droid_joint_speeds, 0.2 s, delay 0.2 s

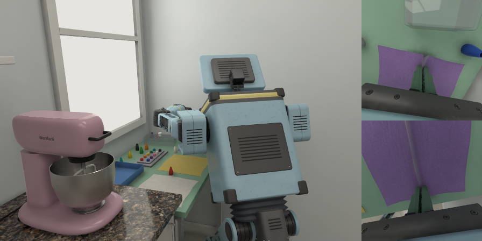R joints 106 9 -75 80 73 -99 9, 538 -3 30, 0 0 -100, 86 -52 0, 3. L joints 120 21 -95 64 92 -85 102, 638 154 32, 0 0 -100, 85 -52 0, 3. Torso joints 363. Base. Camera -1064 485 609, 96 -17 -24, -18 -98 -3

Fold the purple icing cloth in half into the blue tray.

[0.09, -0.02, 0.08, 0.00, 0.07, -0.11, 0.02, 0.95, 0.09, 0.01, 0.06, 0.01, 0.03, -0.12, 0.00, 0.95, 0.000, 0.000, 0.000, 0.00]
